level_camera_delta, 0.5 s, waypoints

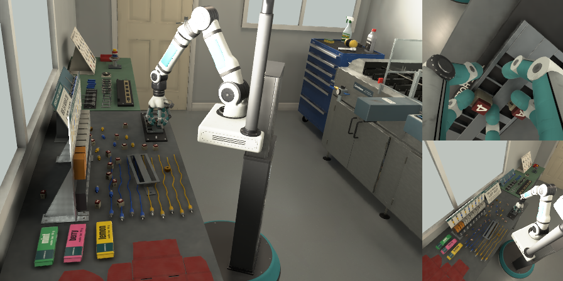R -212 844 1973, 1 100 -7, -100 2 9, 48, tips 0 -32 146, 30 -10 147, 19 26 146, -19 26 147, -30 -10 147. Base. Camera 883, 4 42 90, 100 -8 0

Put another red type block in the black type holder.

R501500497500498500515t500493500i507498500m504505500r494507499l490499499 B500500500
